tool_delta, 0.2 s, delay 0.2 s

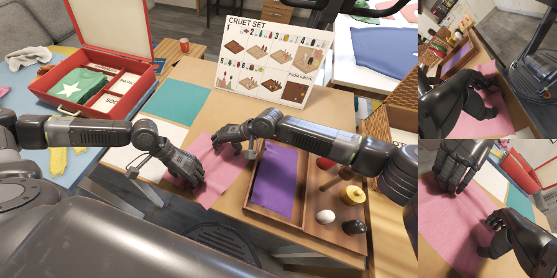R 58 593 341, 1 100 0, -92 1 39, 62, tips 15 9 124, 22 84 125, 4 88 125, -12 85 122, -28 87 110. L -88 593 226, -2 100 1, -92 -2 38, 60, tips 15 -9 124, 21 -84 125, 4 -84 125, -13 -85 122, -27 -87 109. Base. Head 20 54. Camera 608, -1 83 55, 100 1 0

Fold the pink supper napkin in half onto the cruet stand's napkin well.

R502491503501501500499t500500500i499500500m500497501r500500500 L500502502499500500498t500499500i500500500m500505500r500500500l500500500 B500500500 E499500
